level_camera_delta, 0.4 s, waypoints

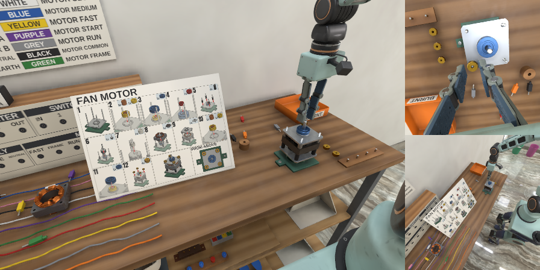R 299 342 556, 0 100 0, -90 0 -44, 26. Base. Camera 489, -3 59 81, 100 6 0

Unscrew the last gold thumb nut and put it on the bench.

R500501500500611499500 B501500500
